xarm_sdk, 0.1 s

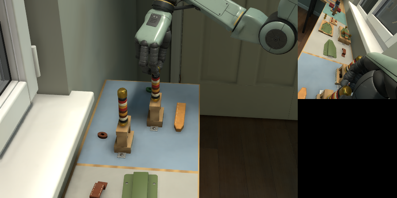R 511 117 188, 0 0 -100, 9 100 0, 16, tips 20 39 148, 31 75 149, 8 74 149, -13 49 75. Camera 33 1152 813, 37 -76 -54, -90 -43 0
arm.set_servo_cartesian([510.8, 116.9, 187.6, 180.0, -0.1, 174.5])
arm.set_gripper_position(119)
arm.move_thumb(19.7, 39.5, 147.6)
arm.move_index(31.0, 74.9, 149.2)
arm.move_middle(7.7, 74.4, 148.6)
arm.move_ring(-13.4, 48.9, 75.4)

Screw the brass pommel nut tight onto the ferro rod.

arm.set_servo_cartesian([510.7, 117.0, 188.6, 180.0, -0.1, 168.8])
arm.set_gripper_position(10)
arm.move_thumb(21.7, 61.4, 140.0)
arm.move_index(28.8, 62.7, 145.7)
arm.move_middle(7.8, 63.8, 144.7)
arm.move_ring(-13.4, 48.9, 72.4)
